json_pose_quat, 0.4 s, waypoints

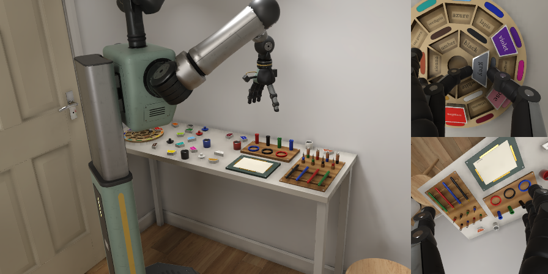R 518 -113 311, 0 0 -100, 0 100 0, 126, tips 0 -75 145, 23 74 147, 0 74 147, -23 74 147. L 243 672 43, -41 -2 -91, 4 100 -4, 18, tips 0 19 145, 23 -83 143, 0 -17 147, -23 -86 142. Base. Camera -399 -1347 797, 43 82 -38, 88 -48 -6
{"right": {"position": [0.518, -0.113, 0.311], "rotation": [0.002, 0.000, 1.000, 0.001], "gripper": 0.126, "thumb": [0.000, -0.075, 0.145], "index": [0.023, 0.074, 0.147], "middle": [0.000, 0.074, 0.147], "ring": [-0.023, 0.074, 0.147]}, "left": {"position": [0.243, 0.672, 0.043], "rotation": [0.207, -0.026, -0.978, 0.017], "gripper": 0.018, "thumb": [0.000, 0.019, 0.145], "index": [0.023, -0.083, 0.143], "middle": [0.000, -0.017, 0.147], "ring": [-0.023, -0.086, 0.142]}, "base": [0.000, 0.000, 0.000]}

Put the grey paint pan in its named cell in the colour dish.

{"right": {"rotation": [0.001, 0.000, 1.000, 0.001]}, "left": {"position": [0.244, 0.673, 0.038], "rotation": [0.215, -0.017, -0.976, -0.031], "gripper": 0.004, "thumb": [0.000, 0.013, 0.143], "middle": [0.000, -0.007, 0.144], "ring": [-0.023, -0.091, 0.138]}}
